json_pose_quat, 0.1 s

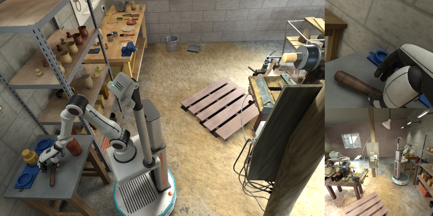R 593 -191 59, 25 17 -95, 96 -17 22, 44, tips 21 34 177, 30 99 178, 6 99 178, -17 100 173, -39 103 155. Base. Camera 118 832 1387, -29 -63 -72, -88 47 -5
{"arm": {"position": [0.593, -0.191, 0.059], "rotation": [0.018, 0.750, 0.643, 0.153], "gripper": 0.044, "thumb": [0.021, 0.034, 0.177], "index": [0.030, 0.099, 0.178], "middle": [0.006, 0.099, 0.178], "ring": [-0.017, 0.100, 0.173], "little": [-0.039, 0.103, 0.155]}, "base": [0.000, 0.000, 0.000]}

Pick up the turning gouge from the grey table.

{"arm": {"position": [0.597, -0.185, 0.042], "rotation": [0.021, 0.748, 0.647, 0.149], "thumb": [0.022, 0.033, 0.176], "middle": [0.006, 0.100, 0.179]}}
